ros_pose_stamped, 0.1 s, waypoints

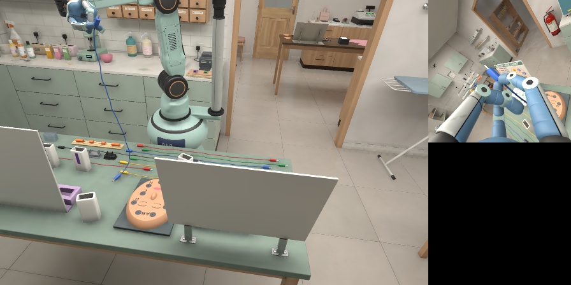R 405 -108 614, 68 72 -13, 9 -26 -96, 14, tips 0 28 102, 7 3 143, -8 2 143. Base. Camera 1192 330 755, -84 -8 -54, -12 99 4
pose: {position: {x: 0.4048, y: -0.1078, z: 0.6142}, orientation: {x: -0.728, y: 0.192, z: -0.318, w: 0.576}}
gripper: {position: 0.0136}
thumb: {thumb_x: 0.0000, thumb_y: 0.0284, thumb_z: 0.1017}
index: {index_x: 0.0071, index_y: 0.0025, index_z: 0.1429}
middle: {middle_x: -0.0082, middle_y: 0.0020, middle_z: 0.1434}
base: {forward: 0.0000, left: 0.0000, turn_left: 0.000}

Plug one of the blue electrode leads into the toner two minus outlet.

pose: {position: {x: 0.4046, y: -0.1085, z: 0.6145}, orientation: {x: -0.725, y: 0.192, z: -0.318, w: 0.580}}
gripper: {position: 0.0000}
thumb: {thumb_x: 0.0000, thumb_y: 0.0284, thumb_z: 0.1021}
index: {index_x: -0.0013, index_y: 0.0023, index_z: 0.1388}
middle: {middle_x: 0.0004, middle_y: 0.0011, middle_z: 0.1393}
base: {forward: 0.0003, left: 0.0000, turn_left: 0.000}
